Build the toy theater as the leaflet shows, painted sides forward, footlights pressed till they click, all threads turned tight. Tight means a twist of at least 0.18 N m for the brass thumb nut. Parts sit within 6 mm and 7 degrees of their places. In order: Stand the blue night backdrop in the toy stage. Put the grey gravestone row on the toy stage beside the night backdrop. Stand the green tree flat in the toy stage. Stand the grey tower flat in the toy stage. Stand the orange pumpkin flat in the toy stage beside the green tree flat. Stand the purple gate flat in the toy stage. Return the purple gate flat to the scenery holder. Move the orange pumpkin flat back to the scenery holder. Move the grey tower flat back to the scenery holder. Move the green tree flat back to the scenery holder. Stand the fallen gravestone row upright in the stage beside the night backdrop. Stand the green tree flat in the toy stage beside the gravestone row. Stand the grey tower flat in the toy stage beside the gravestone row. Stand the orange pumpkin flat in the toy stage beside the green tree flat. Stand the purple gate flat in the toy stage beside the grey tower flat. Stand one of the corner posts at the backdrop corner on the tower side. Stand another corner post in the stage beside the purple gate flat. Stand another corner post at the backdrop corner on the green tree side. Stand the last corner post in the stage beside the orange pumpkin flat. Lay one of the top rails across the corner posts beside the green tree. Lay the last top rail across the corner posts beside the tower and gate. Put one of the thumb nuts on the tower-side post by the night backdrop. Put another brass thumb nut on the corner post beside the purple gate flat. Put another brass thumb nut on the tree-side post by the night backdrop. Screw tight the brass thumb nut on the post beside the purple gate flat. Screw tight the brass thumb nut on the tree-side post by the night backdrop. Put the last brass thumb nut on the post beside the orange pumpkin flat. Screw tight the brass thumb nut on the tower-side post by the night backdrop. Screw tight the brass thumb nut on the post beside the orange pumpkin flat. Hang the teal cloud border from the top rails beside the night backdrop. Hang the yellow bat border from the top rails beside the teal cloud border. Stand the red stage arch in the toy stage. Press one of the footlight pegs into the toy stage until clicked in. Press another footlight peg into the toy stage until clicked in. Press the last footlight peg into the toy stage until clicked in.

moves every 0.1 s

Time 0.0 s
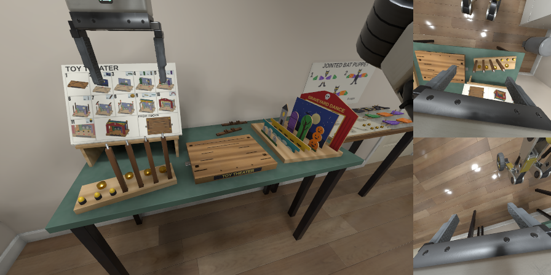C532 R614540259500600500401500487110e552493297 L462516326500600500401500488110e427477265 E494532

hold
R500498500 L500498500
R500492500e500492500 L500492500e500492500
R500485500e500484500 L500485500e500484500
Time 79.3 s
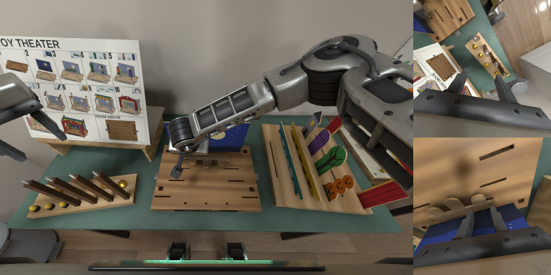C552 R486617322501594534400498508037e549531307 L416563292500600500430500429060e369523239 E500552

hold
R501493500499499500500
R501483500
R502469501
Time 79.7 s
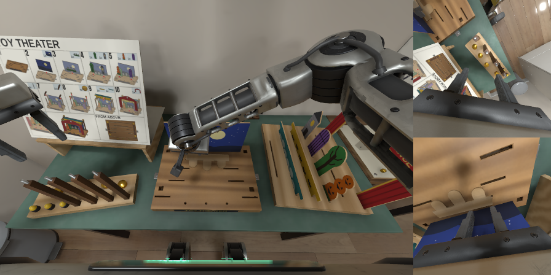C552 R486614322500594533400498507037e550529308 L416563292500600500430500429060e369523239 E500552

R504457501500502499493
R509450500499507499500
R515449498498513500500
R525451498498519500500
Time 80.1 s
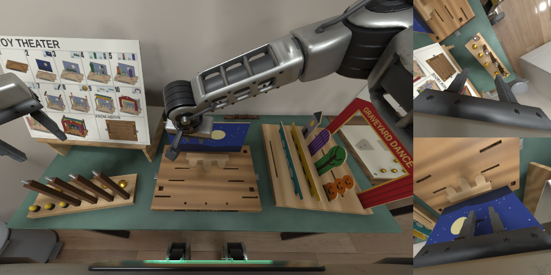C552 R490593322504595532401499517030e556517307 L416563292500600500430500429060e369523239 E500552

R533455498498524500500
R538463497497529501500
R542469496496533501500
R544476495497534501500
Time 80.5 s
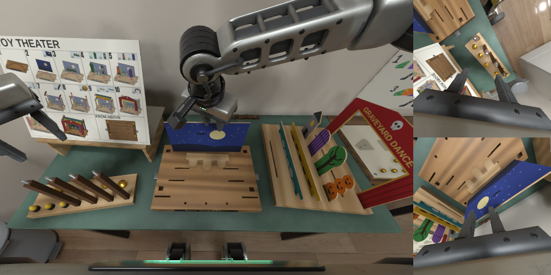C552 R506576321515596524417499555030e568508304 L416563292500600500430500429060e369523239 E500552

R544481495497534501500
R543486495497534502500
R543489495498534503500e533495485
R542492495498534503500e535495482
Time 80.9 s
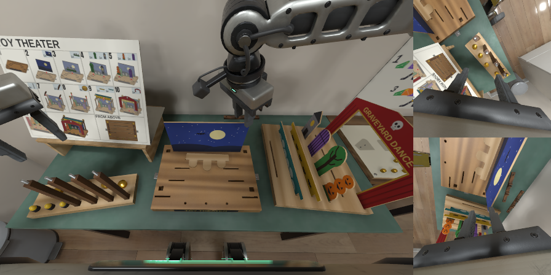C552 R525570319520597511454499589030e584505298 L416563292500600500430500429060e369523239 E500552

R542494495498534503500
R542497495499534502500
R542499496500534502500
R541500496500534503500
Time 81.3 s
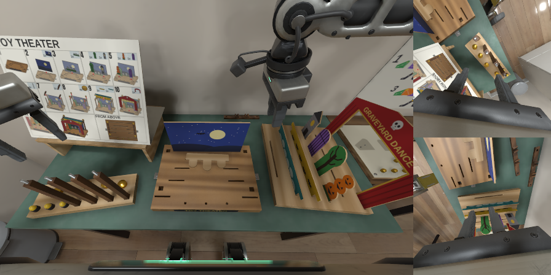C552 R543568317518598500504500600030e599506289 L416563292500600500430500429060e369523239 E500552

R541501496501533503500
R541503496501533503500
R540505496501534503500
R540507496502534503500e526509468
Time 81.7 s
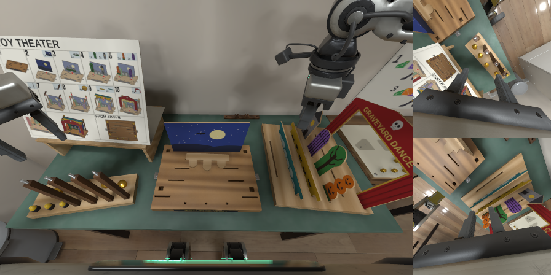C552 R560569316511599493552500585030e613511277 L416563292500600500430500429060e369523239 E500552

R541508497503533502500
R541510497503533502500
R541512498503534501500
R541515498503534501500
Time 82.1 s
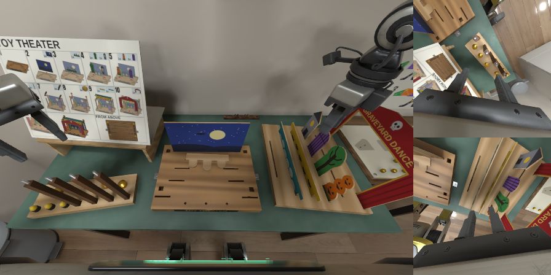C552 R578573314504600494587500549030e622516262 L416564292500600500430500429060e369523239 E500552

R541518498503533501500
R540523498503531500500
R537527498504529500500
R526525498503521500500
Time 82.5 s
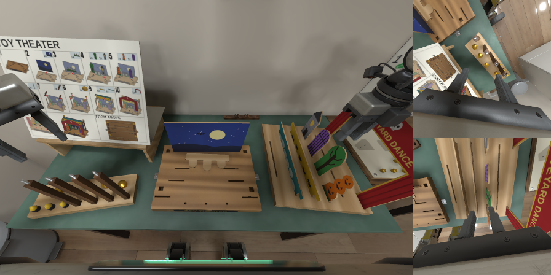C552 R595583314500600498600500503030e627523250 L416564292500600500430500429060e369523239 E500552

R514520499501511499500
R505514500500504499500
R501508501
R500503500
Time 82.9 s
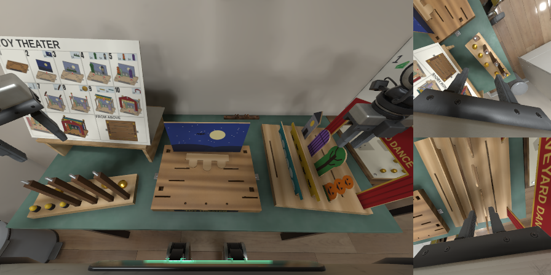C552 R599590313501600499600499493030e628525248 L416564292500600500430500429060e369523239 E500552

hold
hold
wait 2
R500508499
R500517498501500500500
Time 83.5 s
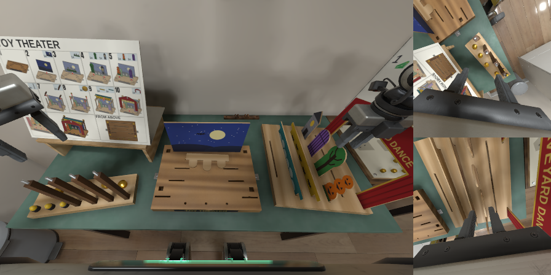C552 R599591313501600499600499493030e628525248 L416564292500600500430500429060e369523239 E500552

R500522498
R500522498500501500500
R500519498500501500500
R500514498
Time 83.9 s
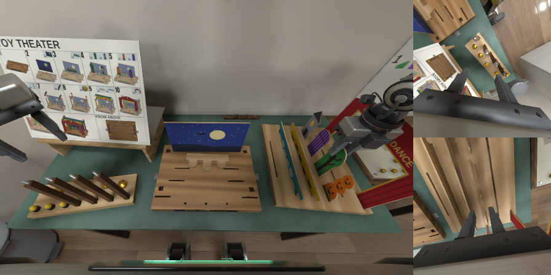C552 R599600312501600499600499492030e627526249 L416564292500600500430500429060e369523239 E500552

R500507499
hold
hold
R500500500500500500470
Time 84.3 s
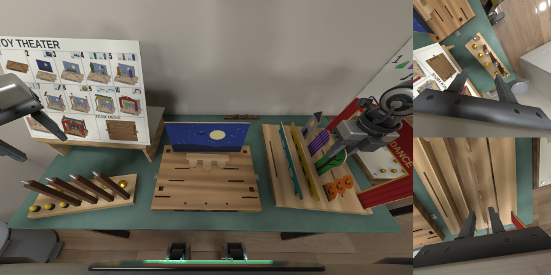C552 R599602312501600500600499492030e627527249 L416564292500600500430500429060e369523239 E500552

hold
hold
hold
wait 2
R500491500
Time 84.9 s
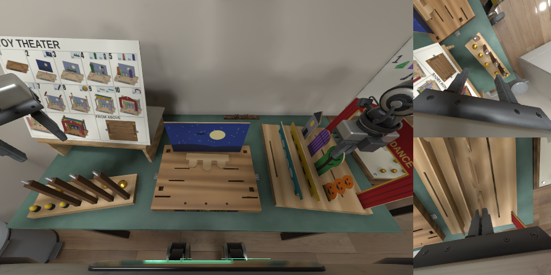C552 R599602312500600500600500492003e627527249 L416564292500600500430500429060e369523239 E500552

R500481500
R498472500500499500500
R494468500500497500500
R479469500500492500500
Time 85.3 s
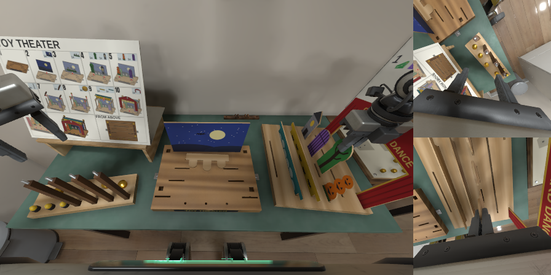C552 R598591312501600500600499494003e628526247 L416564292500600500430500429060e369523239 E500552

R463474501500486500500e495487516
R452481501500482500500
R447486500500480500500
R445491499499479500500
